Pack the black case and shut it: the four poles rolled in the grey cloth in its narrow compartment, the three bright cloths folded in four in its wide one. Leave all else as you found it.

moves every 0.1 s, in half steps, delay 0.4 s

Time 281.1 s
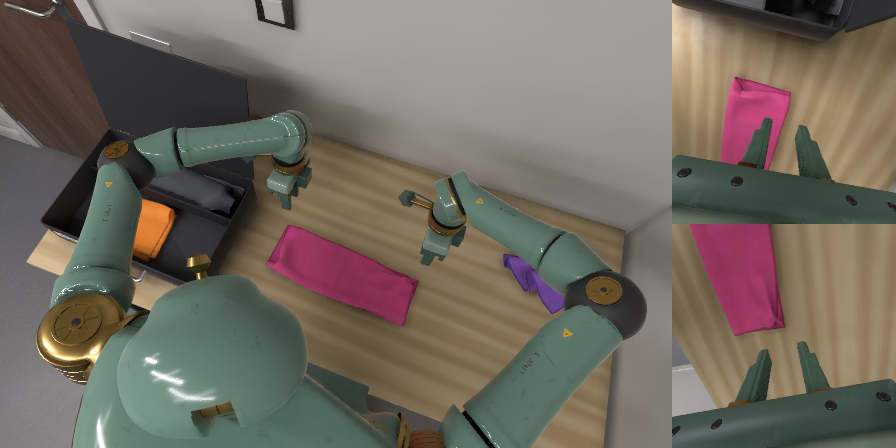C566 R549730336495599487536514592033e585644286 L474730368495599487536514592029e407674355

R542498486501524497500 L521510476503470501500
R547498484503528497500 L523510475502468499500
R553500482503530497500 L521510474502468499500
R553498482503530497500 L521508474503470501500
R554498484503532497503 L521508476504470501504
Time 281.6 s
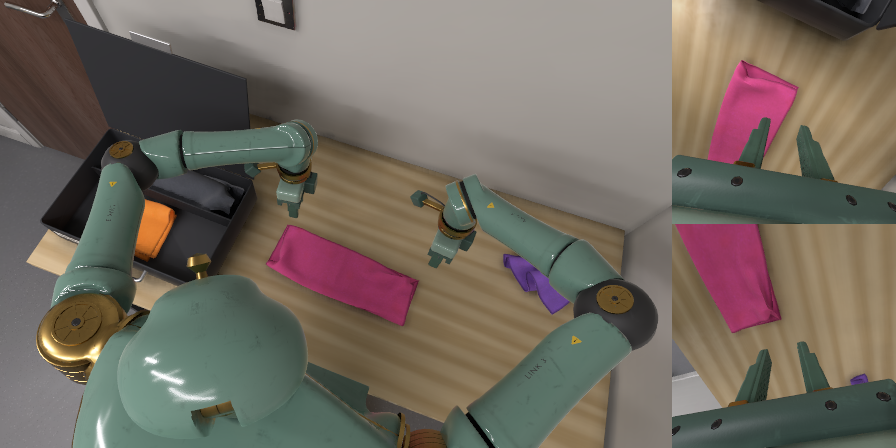C566 R555730334495599488546513588033e589644283 L478732364496599488518512598033e409674355

R554500484503532495500e525516460 L521510476504468501500
R555500482503530495497e525522460 L521510476503468501500
R555498482503530497500 L521508474503470501500
R554498484503532497500 L521508476502470499500
R553498482503532495500 L521508476502468499500
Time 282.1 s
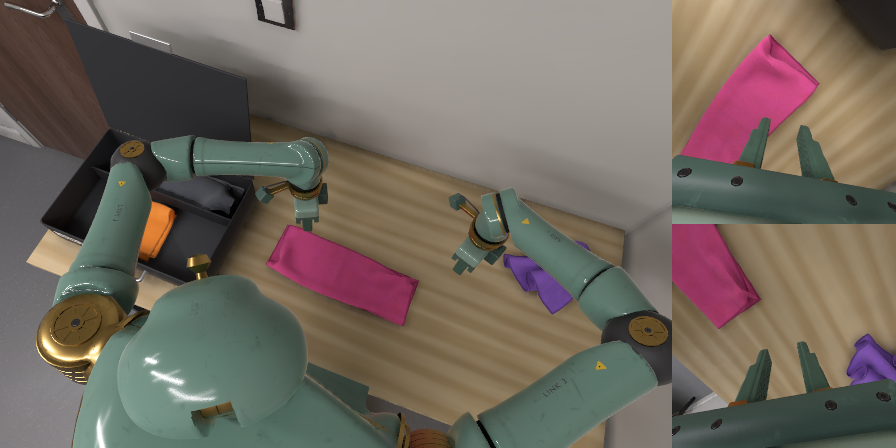C566 R571730330495600493572508569036e597646270 L484735357499600492484508598037e414674355

R553498482503530495500 L519510475503468501500
R554498484503530497500e513514464 L521510476503470501500
R556500483501532497500e512518466 L521510476503470501500
R557502481501532496500 L521510476504468501500
R558506483503530495500 L519510475504468501505
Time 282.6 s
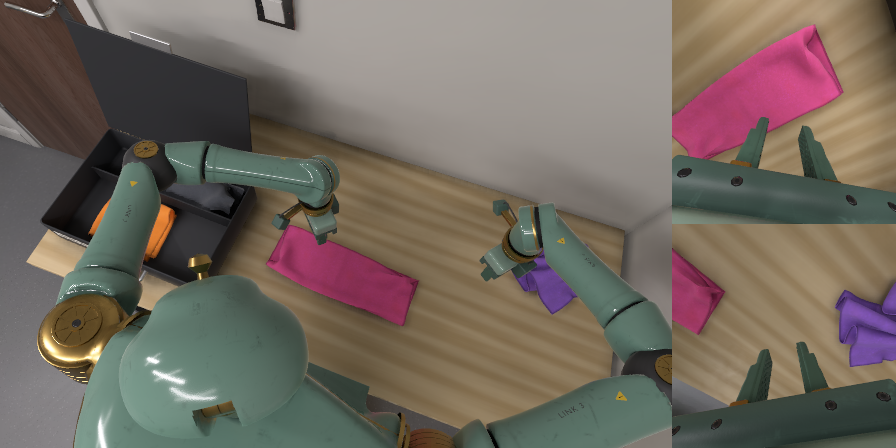C566 R586730325497600497589504545031e602648260 L491738351500600494455505589037e420674356

R560514484503530497500 L521508474502470499500e522508497
R565522487501528497500 L521510476502470499500
R568528488499528498500 L520514477503470501500
R568532490500528500500 L520516477503470501500
R566532489500526500500 L521528474502470499500
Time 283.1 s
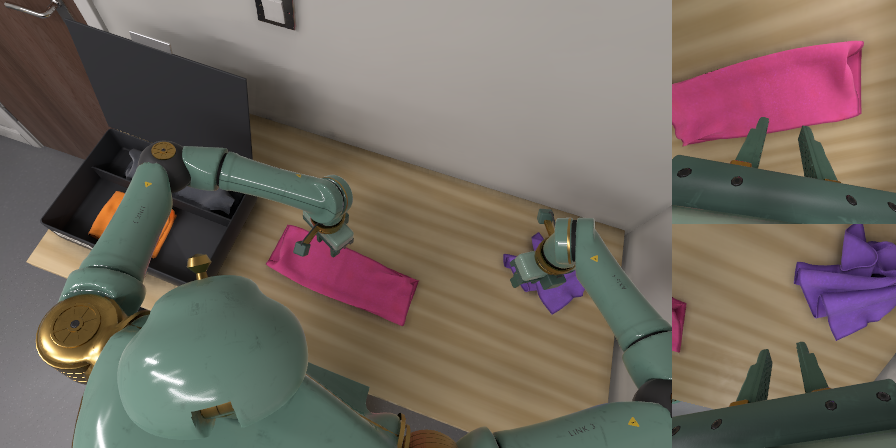C566 R600730321499600499598501519031e604652253 L496741345500600497433502574041e425673355

R560530490499524498500 L519544475502472499500
R548524492499520498500 L515556480500480500503
R538518494501514497500 L510562486500488500500
R526510496501510497500 L504548492500494500494
R514506497500506500500 L499530496
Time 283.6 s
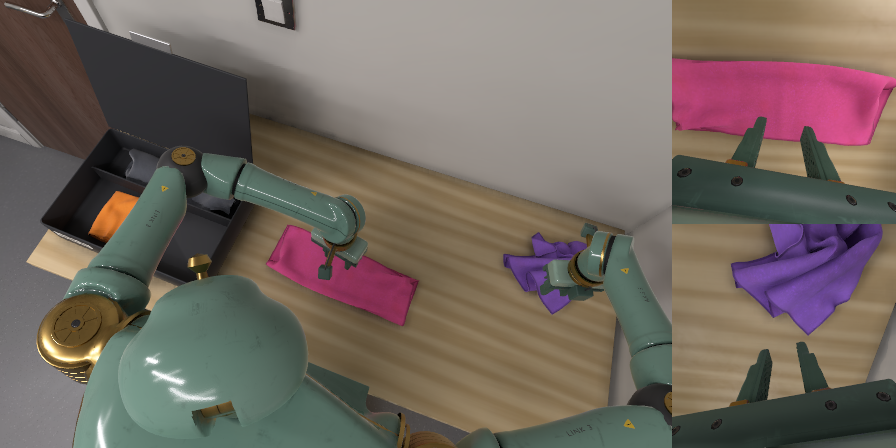C566 R619738318499600499600501492031e605657252 L502746338500600500414500551042e433676353

R506502500 L499514498
L500504500
hold
hold
hold
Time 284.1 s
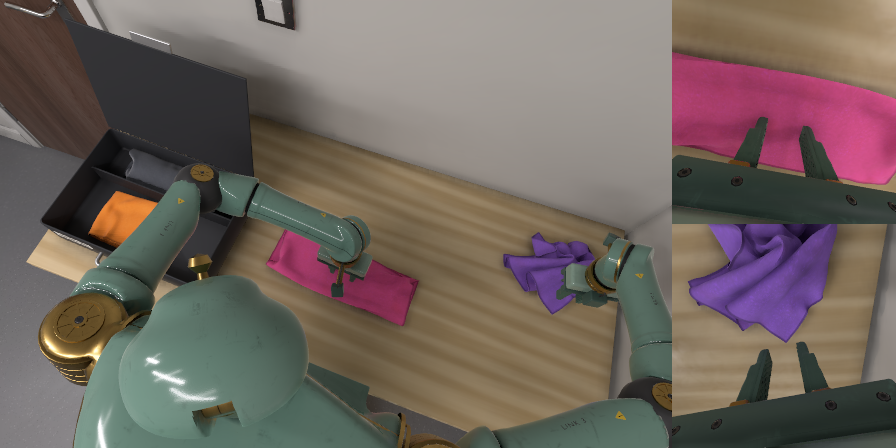C566 R628743317500600499598500479031e604660255 L504760335499600500409499541039e437684350

hold
L499500498
L499504498
L500506500
L500506500
L499506498
L499506498
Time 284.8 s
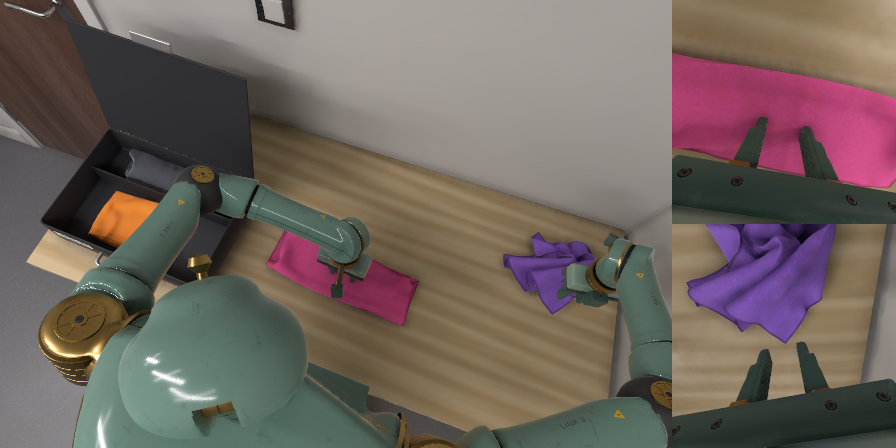C566 R629743317500600499598500479031e604660255 L504760335500600500409500541039e437684350

L499506498
L497508499
L497508499499500498495
hold
L499506498
hold
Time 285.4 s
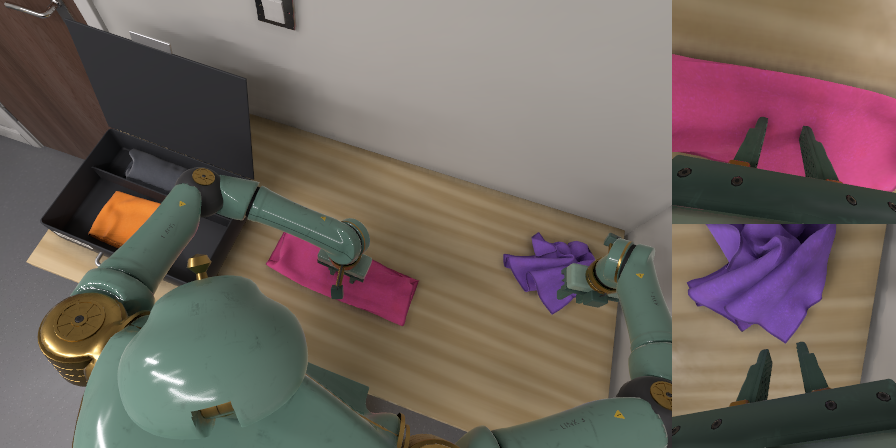C566 R629743317500600499598500479031e604660255 L504762335500600500409499541039e437685349

L500506500498500501494
hold
L497506499500500500500
hold
L500506500500500500495
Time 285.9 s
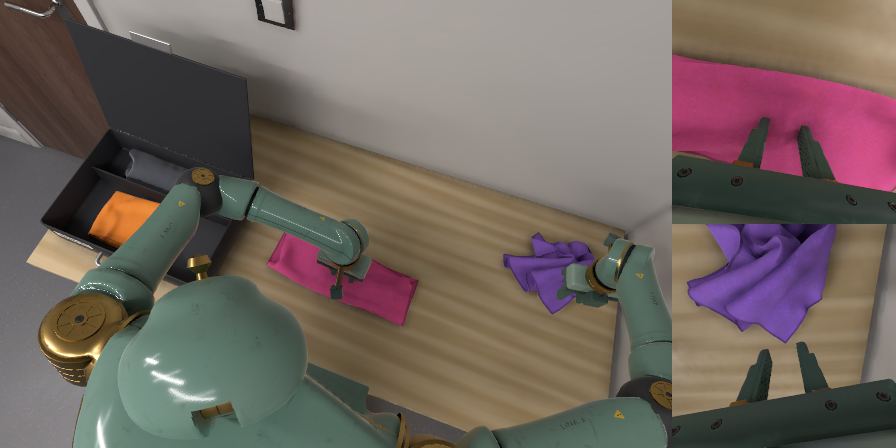C566 R629743317500600499598500479031e604660255 L504762335500600500409500541029e437685349

hold
hold
L497506499
L497506499500498500494
hold
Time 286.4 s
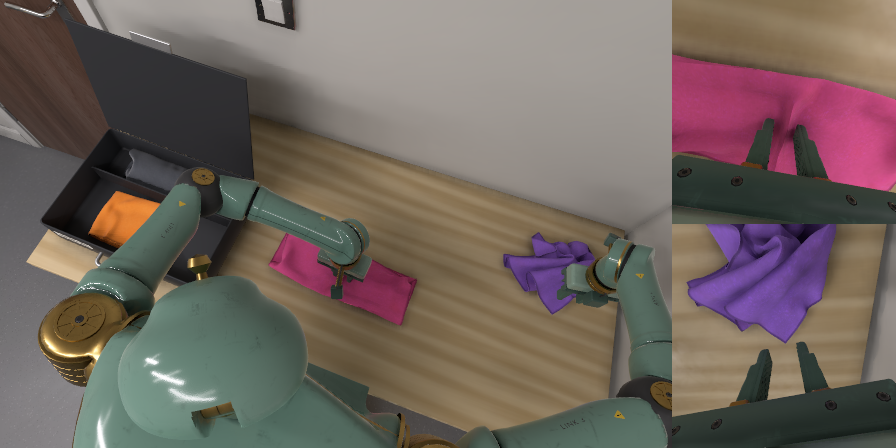C566 R629743317500600499598500479031e604660255 L504762335500600500409500542025e437685349

hold
hold
L499506498500500500495
hold
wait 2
L498506501498500501495
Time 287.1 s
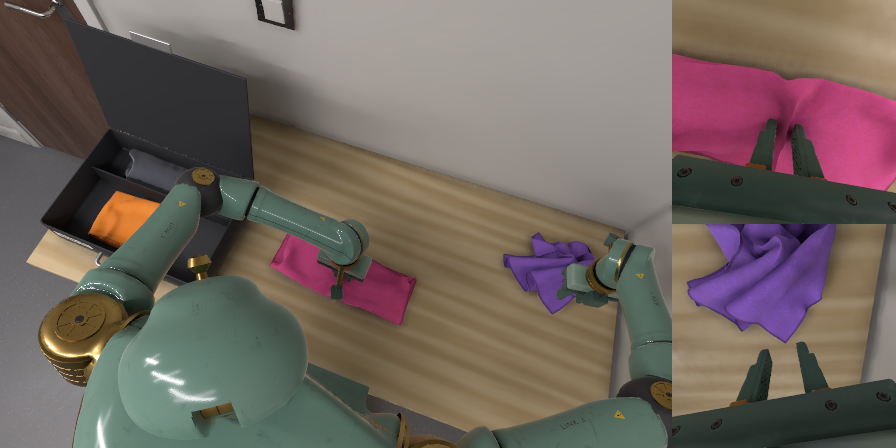C566 R629743317500600499598500479031e604660255 L504762335500600501409500541015e437685349

hold
hold
L497506499500500500500
L497506499500500500496
hold
hold
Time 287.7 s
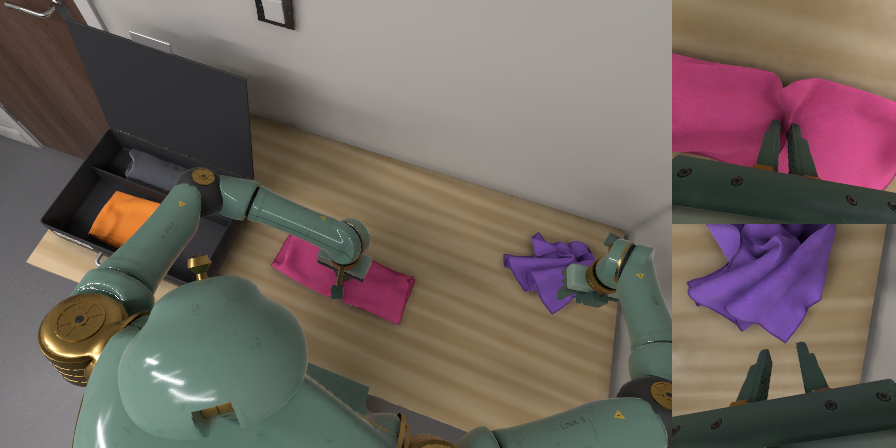C566 R629743317500600499598500479031e604660255 L504762335500600500409500541011e437685349

hold
L498508501
hold
L498506501
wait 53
L500496500
L498488501
L497472499
L497456499500500500495
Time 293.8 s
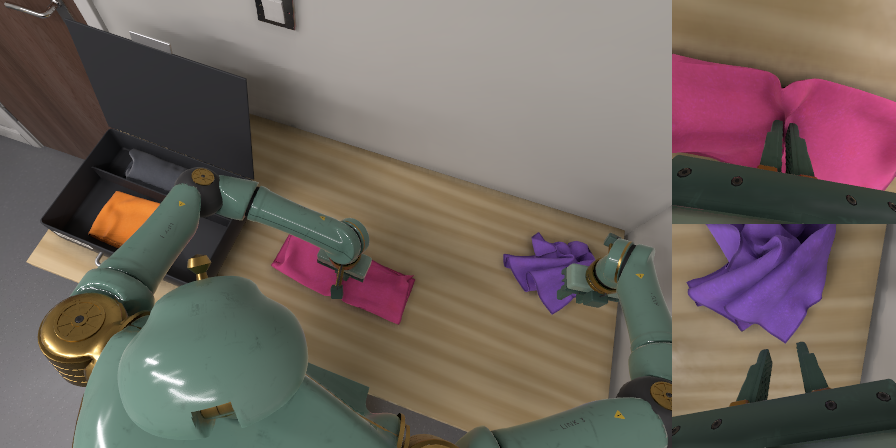C566 R629743317500600499598500479031e604660255 L504762335500600500409500541006e437685349

L497448499
L497446499
L497444499
L497444499
L497444497
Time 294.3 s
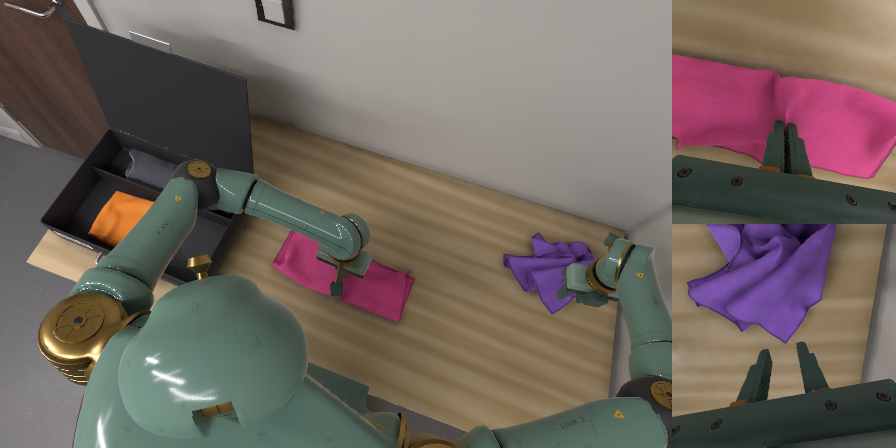C566 R629743317500600499598500479031e604660255 L504753335500600500409500541004e436680351

L495444497
L493446498501498502500
L491446497
L489446497
L486446496
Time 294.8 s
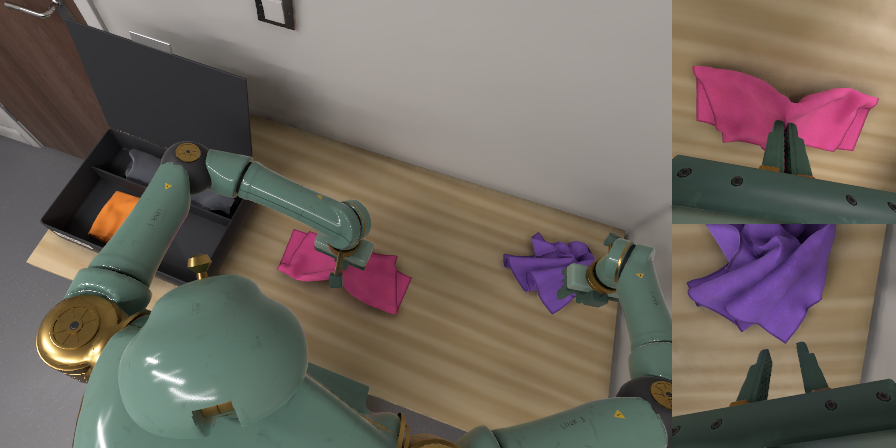C566 R629743317500600499598500479031e604660255 L504739335500600500409500541004e435671353

L484448497
L480452498500498500500
L474456498e476476504
L467462496501498502500e472476503
L460468499501496502500
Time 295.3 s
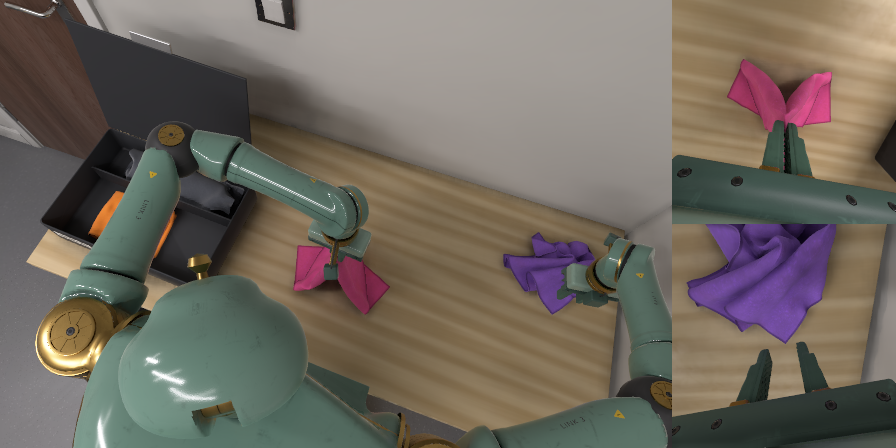C566 R629743317500600499598500479031e604660255 L501724334500600500408500540004e433659355

L455470498
L453474499498498501500
L458476499498496501500
L468482498
L478488499
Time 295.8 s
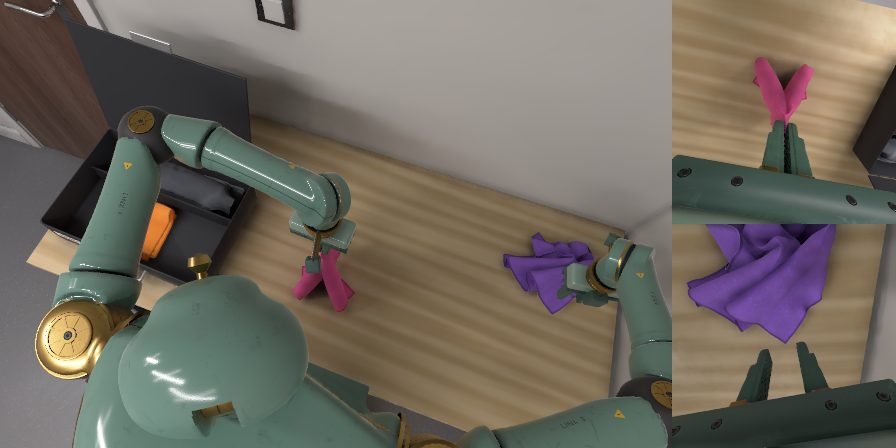C566 R629743317500600499598500479031e604660255 L492713333500600501407500538004e425651356

L489494499
hold
hold
hold
hold
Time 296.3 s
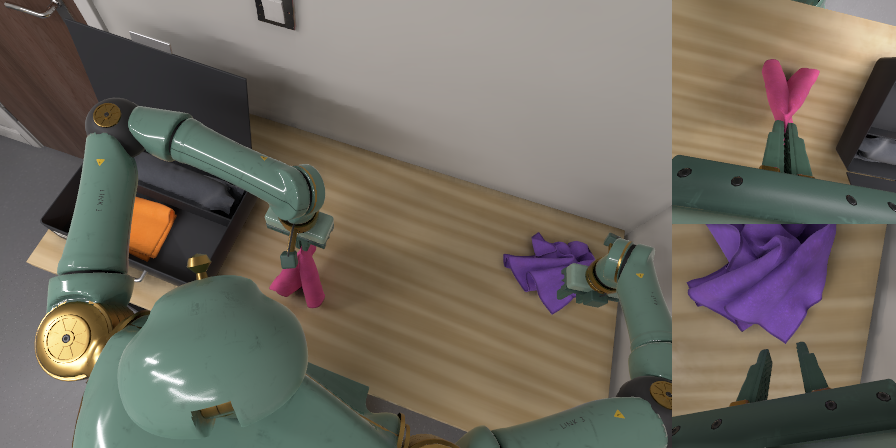C566 R629743317500600499598500479031e604660255 L483708333500600500407500536004e415646356

hold
hold
hold
hold
hold
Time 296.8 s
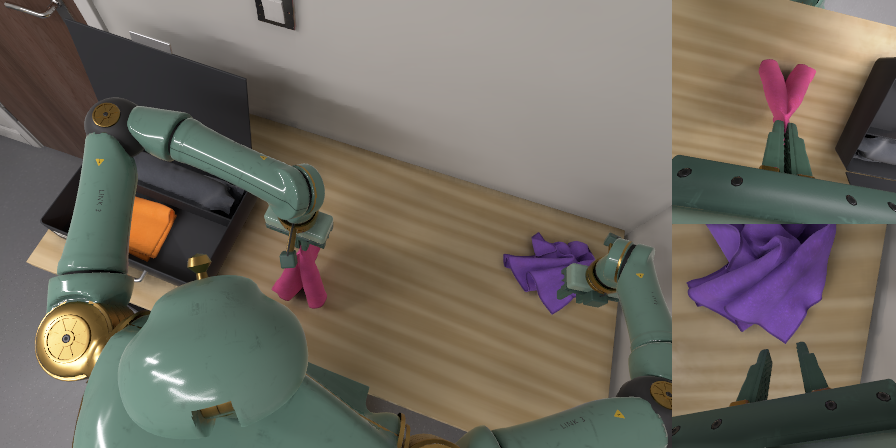C566 R629743317500600499598500479031e604660255 L483708333500600500407500536004e415646356

hold
hold
L494498500
L484498501
L470496504499500498500
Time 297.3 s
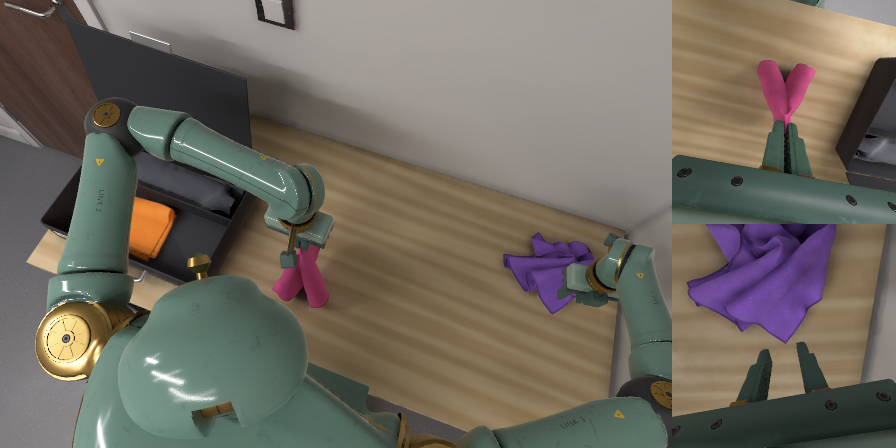C566 R629743317500600499598500479031e604660255 L483708333500600500407500536004e415646356

L460496507
L456496506499500498500
L454496507499500498500
L452494508499498496500
L452494508e437512489
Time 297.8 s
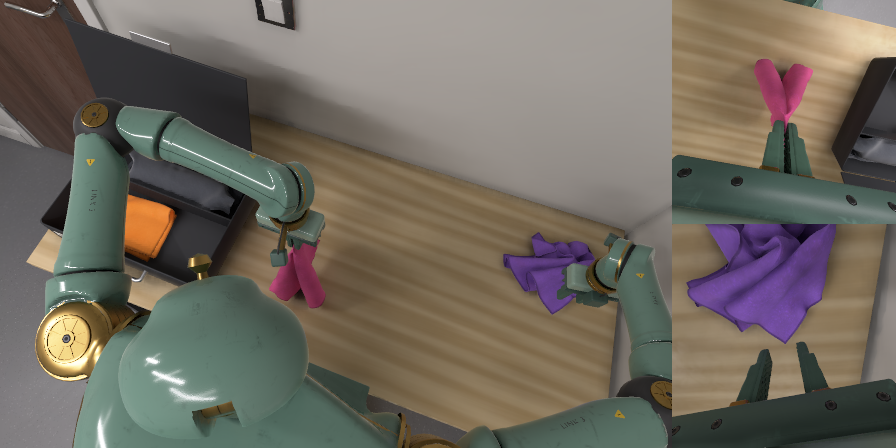C566 R629743317500600499598500479031e604660255 L479708334501600499407501536004e411646356

L452494508499500498500
L454496507499500498500
L454496507499500498500
L454496507499500498500
L452494508499500498500
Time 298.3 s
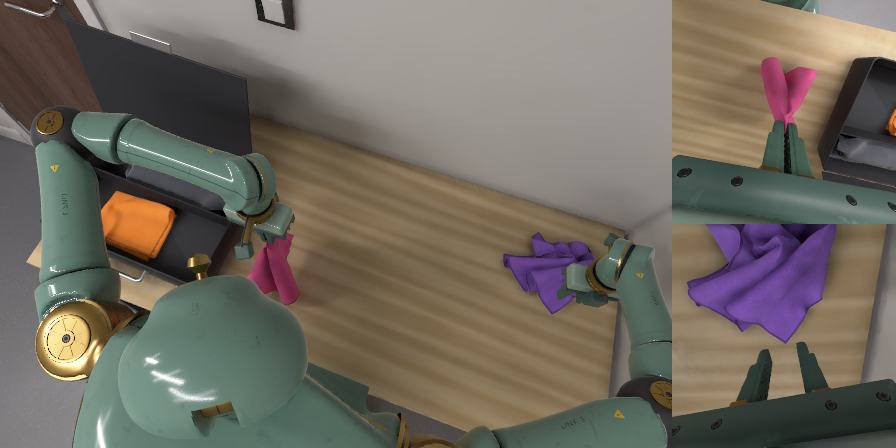C566 R629743317500600499598500479031e604660255 L464706336505600499407505536004e391649352

L452494508497500497500
L454496507
L458496508499498498500
L470496506
L482498502
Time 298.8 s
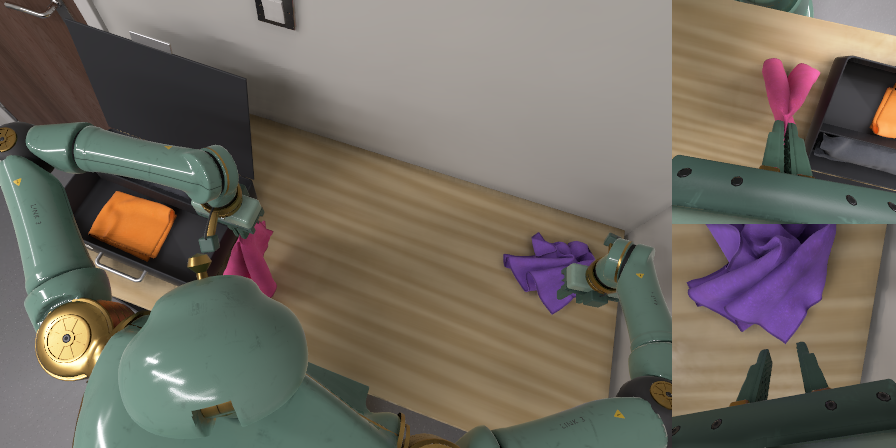C566 R629743317500600499598500479031e604660255 L451705338508600497407508536004e375651345

L492498501500500500500
hold
hold
hold
hold
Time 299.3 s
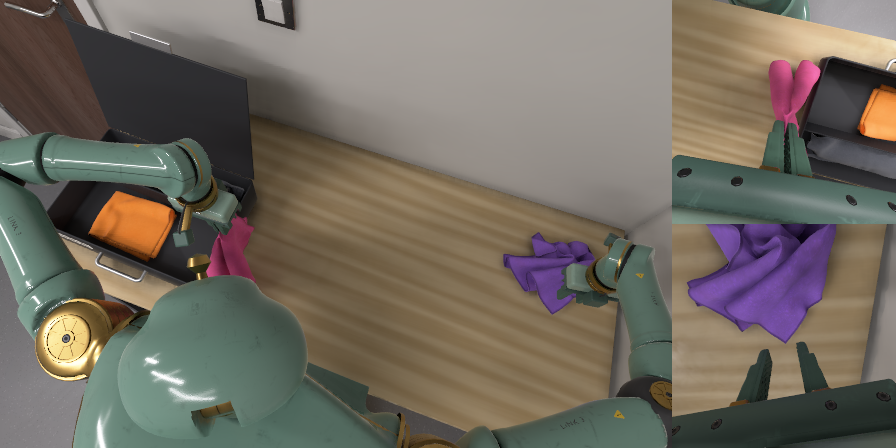C566 R629743317500600499598500479031e604660255 L444705339509600497407509536004e368652340

hold
hold
hold
L499500498499500498500
hold
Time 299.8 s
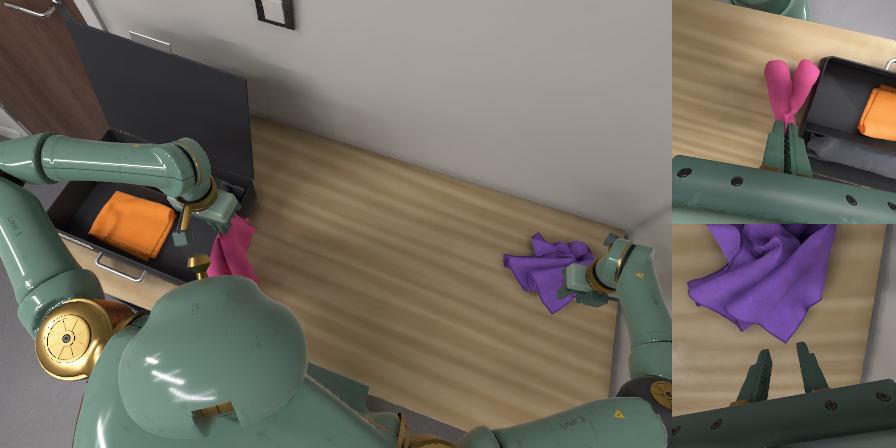C566 R629743317500600499598500479031e604660255 L444705340509600497407509536004e367652340

L498500501
L494502502
L489506504
L480514504499500498500
L473520507499500496500
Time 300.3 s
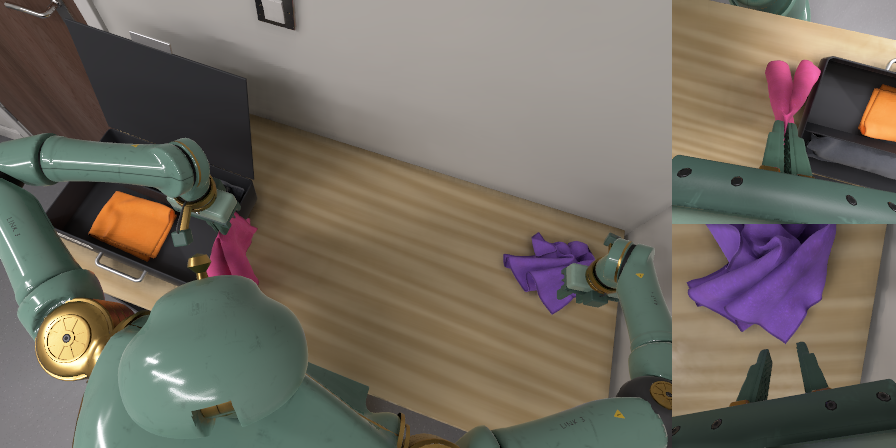C566 R629743317500600499598500479031e604660255 L444705339510599497407510536004e367653340

L469522508499500496500
L470524510499500496500
L468524511499500496500
L468524511499500496500
L468524511499500496500
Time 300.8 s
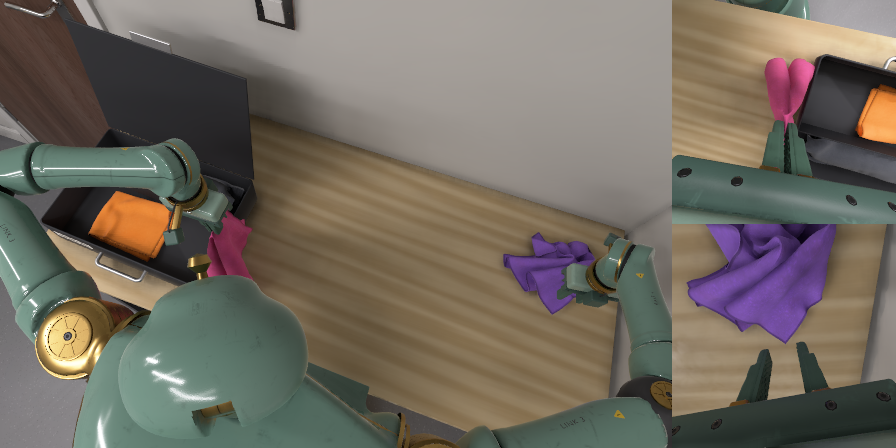C566 R629743317500600499598500479031e604660255 L439709341512599496407512536004e362655336

L470526510
L471528508497500497500
L472528510
L470528510499500496500
L472528510
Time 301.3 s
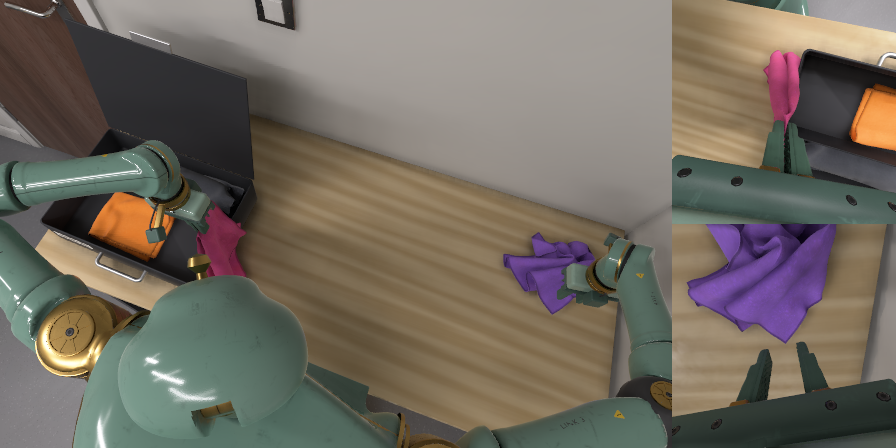C566 R629743317500600499598500479031e604660255 L430716344515599494408516536004e354659327

L472528511501500496500
L472528510499500496500
L472526510499500496500
L472528511499500496500
L470528512499500496500
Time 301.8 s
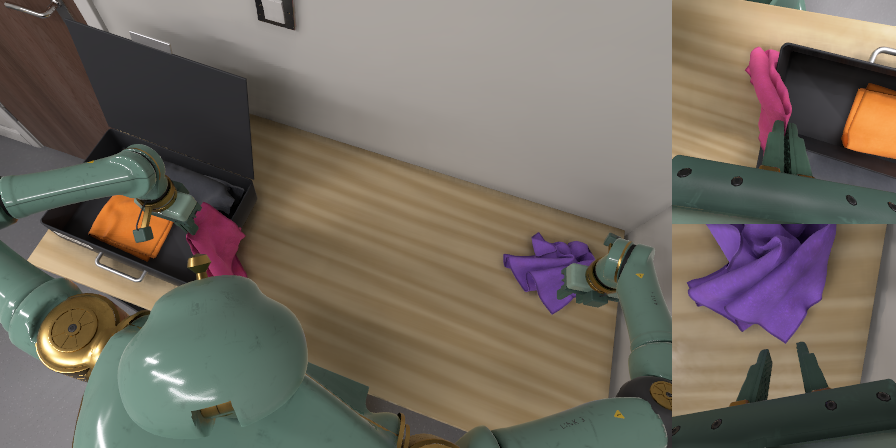C566 R629743317500600499598500479031e604660255 L423724347518598493409519536004e349661320

L470526510499498496500
L470526510499498496500
L470526510499500496500
L470524512499500496500
L470524512499500496500
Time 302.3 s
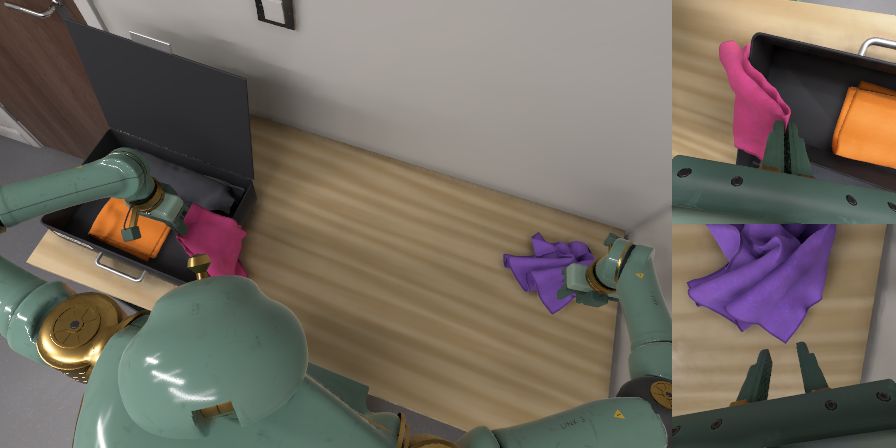C566 R629743317500600499598500479031e604660255 L414732350521597491409523535004e346662315

L468524513499500496500
L468524511499500496500
L470524510499500496500
L470526512499500496500
L470526512499500496500
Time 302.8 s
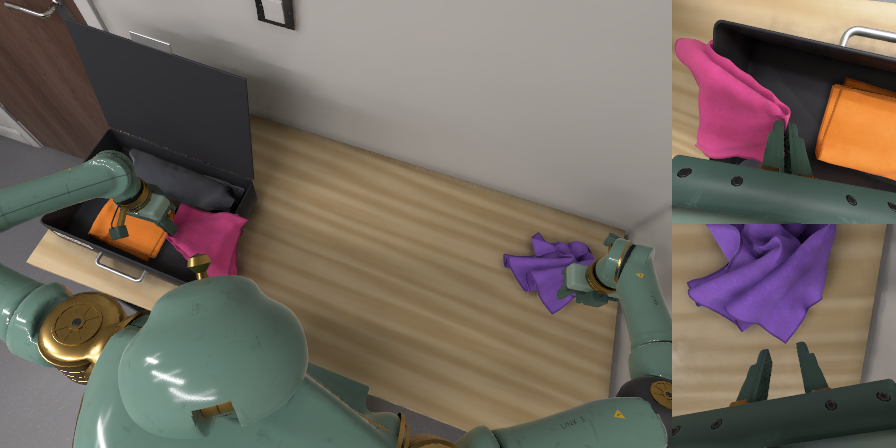C566 R629743317500600499598500479031e604660255 L406739353525596490410527535004e344662311

L470526512499500496500
L470526512499500496500
L470526510499500496500
L472526510499498496500
L474524511501498496500
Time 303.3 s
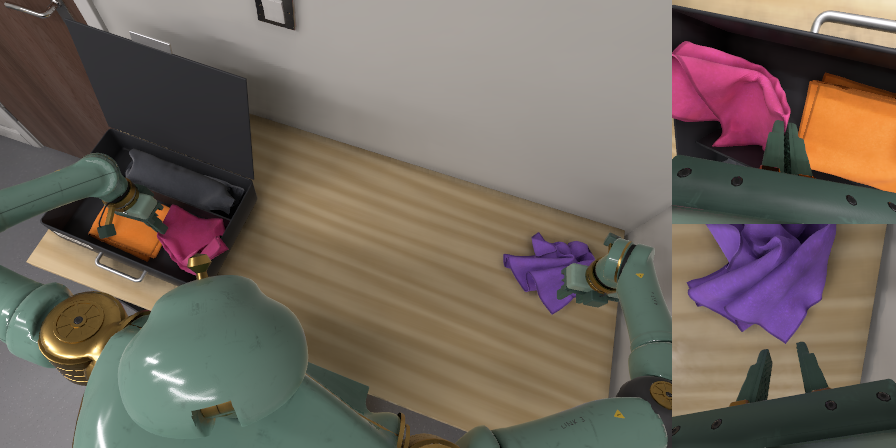C566 R629743317500600499598500479031e604660255 L397746357528595488411530535004e344662310

L479516507
L487510504499500498500
hold
hold
hold
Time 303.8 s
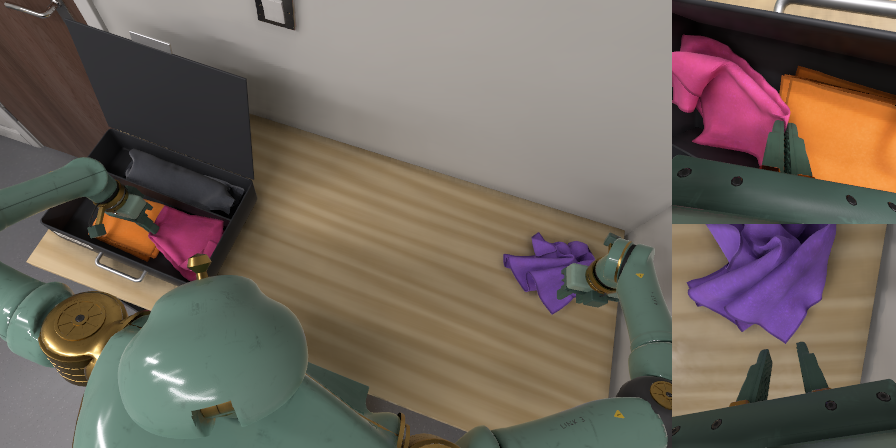C566 R629743317500600499598500479031e604660255 L390754360532594488412534534004e345663312

hold
L503490497501500502500
L507478496501500504500
L515460493502500506500
L520444491503500508500
L524436490503500509500
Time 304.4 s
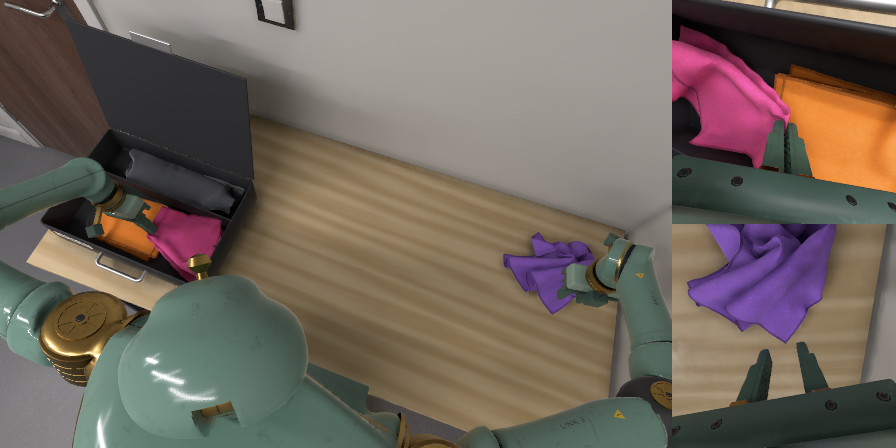C566 R629743317500600499598500479031e604660255 L389755360532594488412535534004e345664312

L525434487503500509500
L528434489503500509500
L526434489503500509500
L528436489503502508500
L532436487502502506500
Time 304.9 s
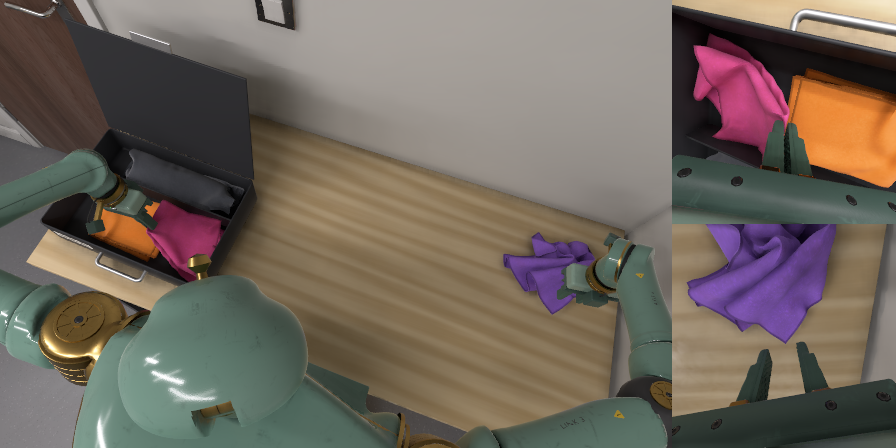C566 R629743317500600499598500479031e604660255 L393743358526596490410528534004e343661308

L534436487502500506500
L534438487500500506500
L534438487499500504500
L535436486501500504500
L534436487502500506500
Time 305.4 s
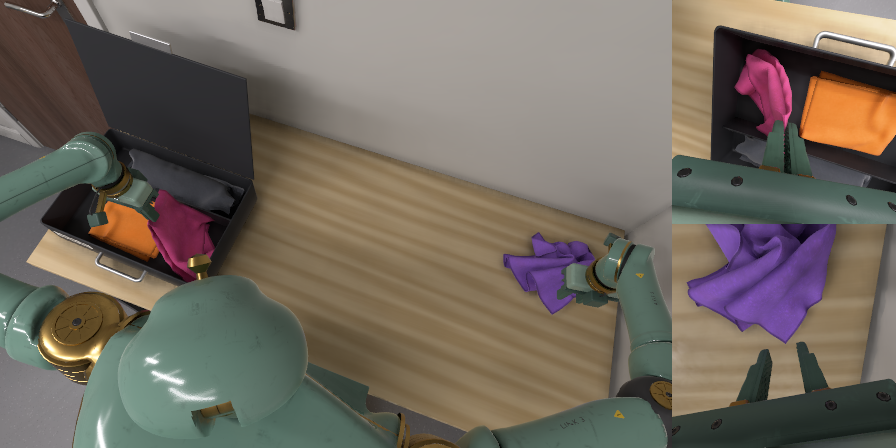C566 R629743317500600499598500479031e604660255 L401724355518598494409519536004e342660307

L534438487502500506500
L538440487501500504500
Re500498500 L540444487499500504500e526486546
L546450487499500504500
L552456487501500504500
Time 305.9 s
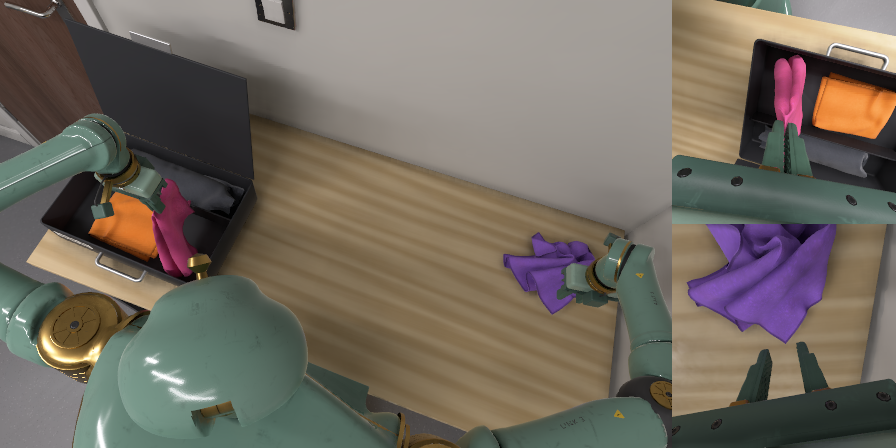C566 R629743317500600499598500479031e604660255 L411707352513599495408514536004e345659313

L558464485
L562466483501500502500
L564468485
L564468485
L563468485500500500500
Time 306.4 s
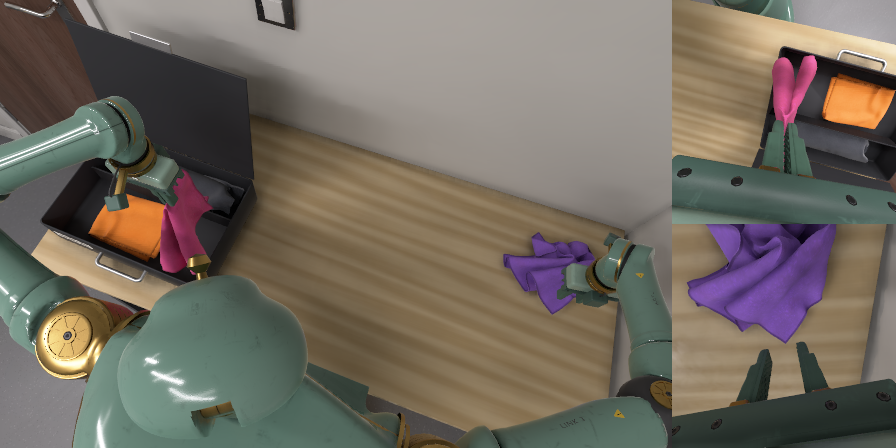C566 R629743317500600499598500479031e604660255 L423692348509600496407510536004e353655325

L556470485501500502500
L542478488
L525486494
L509494497
hold
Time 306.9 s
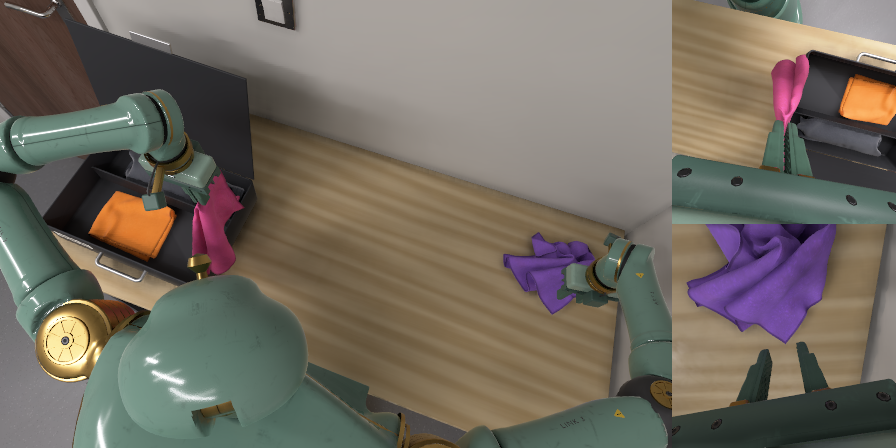C566 R629743317500600499598500479031e604660255 L442682344507600497407508536004e371646341

hold
hold
hold
hold
hold
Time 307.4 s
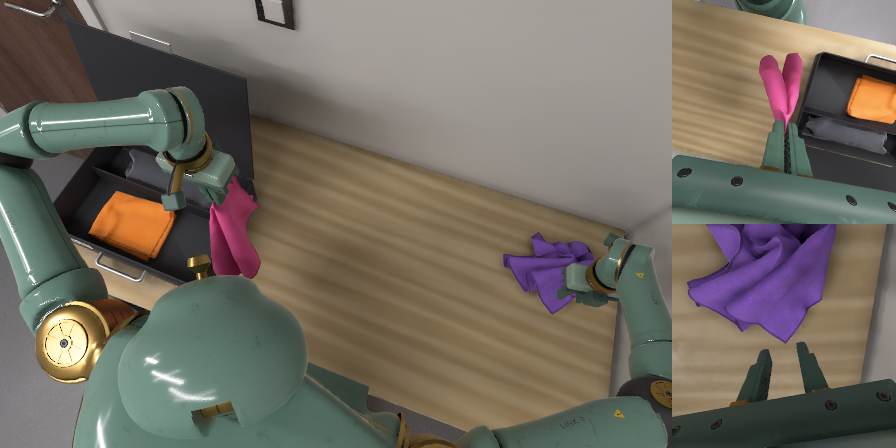C566 R629743317500600499598500479031e604660255 L447680343507600497407507536004e374644343

L500498500501500502500
hold
hold
L499500498
L499502498
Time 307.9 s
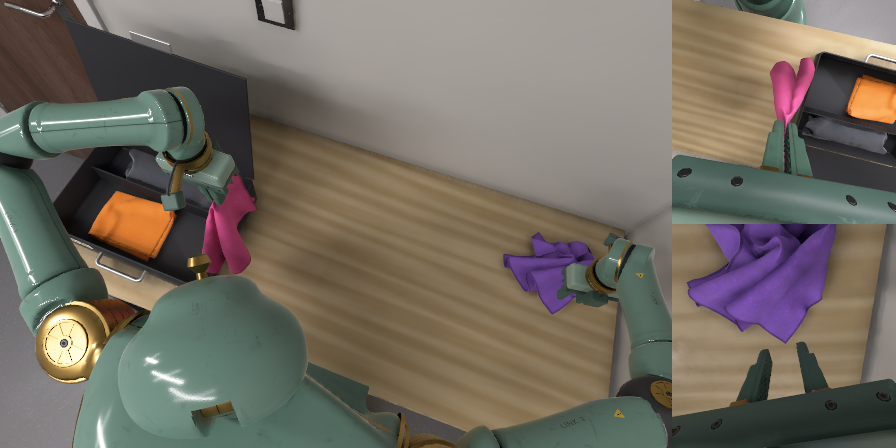C566 R629743317500600499598500479031e604660255 L447680343507600497407507536004e374644343

L504506501
L509514503
L518528504503500501500
L525540506503500503500
L528544509
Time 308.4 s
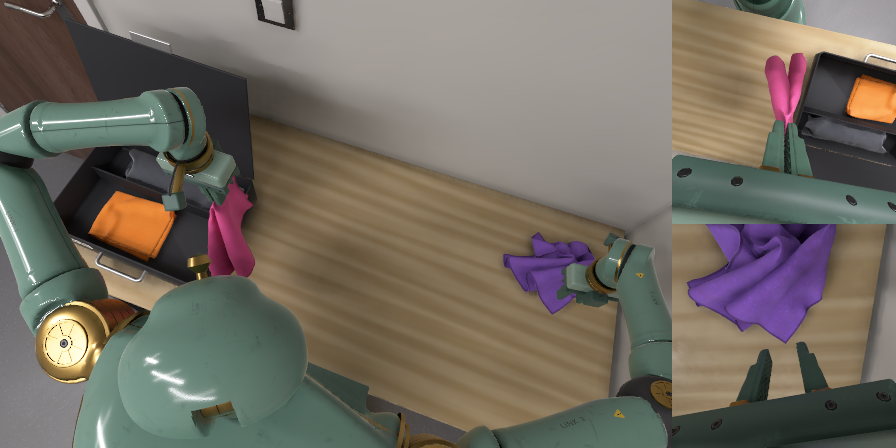C566 R629743317500600499598500479031e604660255 L447680343506600497407507536004e374644343

L528546509501500502500
L528546509503500501500
L528546509503500503500
L528546509
L528546509503500501500
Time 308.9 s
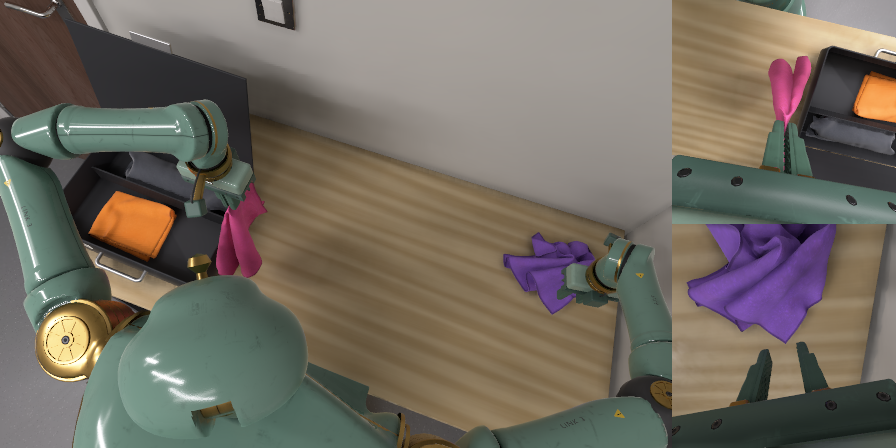C566 R629743317500600499598500479031e604660255 L453690345504600498407504536004e381649348

L530544507503500501500
L529544505501502504500
L531544504501500504500e538534513
L532544502503500503500
L532544500504500505500
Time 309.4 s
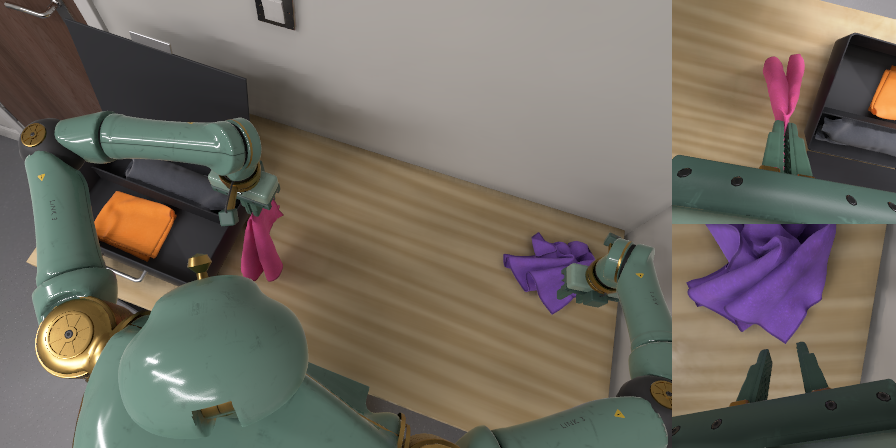C566 R629743317500600499598500479031e604660255 L461703348501600500407501536004e390656353

L533544497504500505500
L532542496504500505500
L532542494504500505500
L534542493502500506500
L535542492502500506500
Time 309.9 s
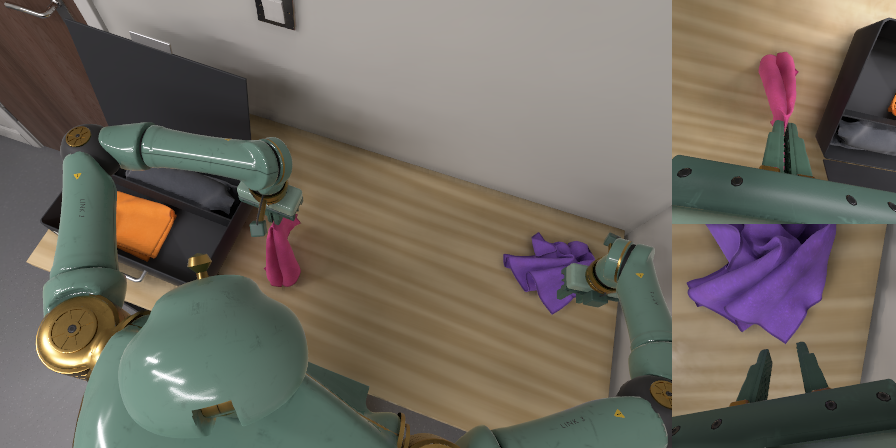C566 R629743317500600499598500479031e604660255 L470716349496600501407496536004e402664356

L535540490504500505500
L536538488504500505500
L535538486504500505500e551528494
L537536485504500505500
L537536485502500506500
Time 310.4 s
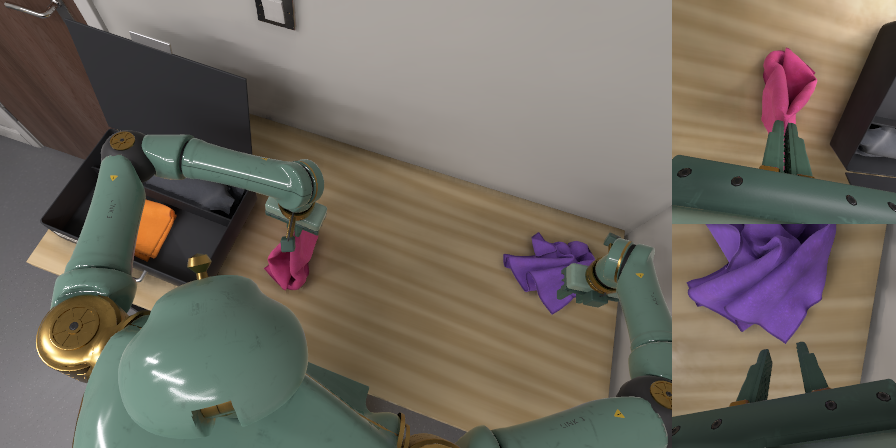C566 R629743317500600499598500479031e604660255 L479727348491600503407490536003e413668356

L539536485502500506500
L539534483504500505500
L539534483504500505500
L539532483501500504500
L540530482501500504500
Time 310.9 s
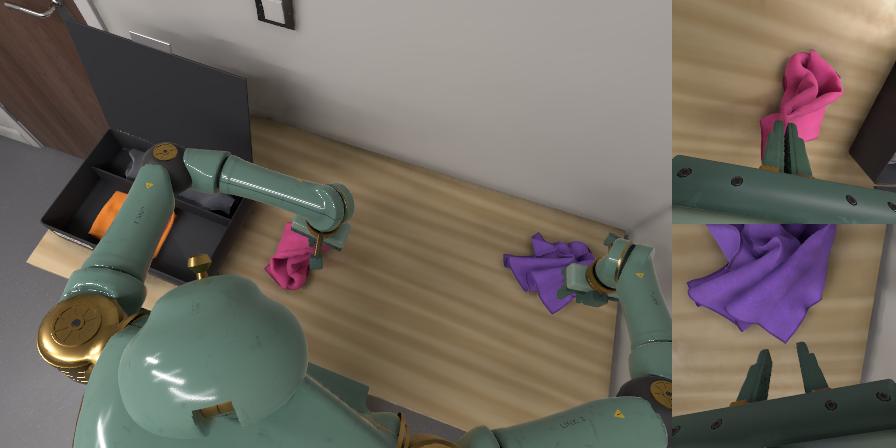C566 R629743317500600499598500479031e604660255 L489738345485599506408484536003e427675355

L542528482503500503500
L544526481503502503500e551524470
L546522480503502503500
L548520480503500503500
L548518480501500504500
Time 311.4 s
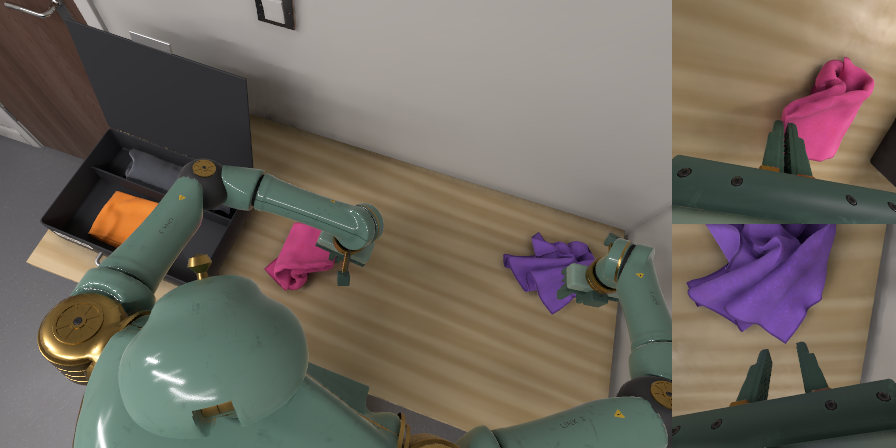C566 R629743317500600499598500479031e604660255 L500747340480598507409478535003e442680349

L547518478501500502500
L550514479
L550510479
L548508480
L546506480
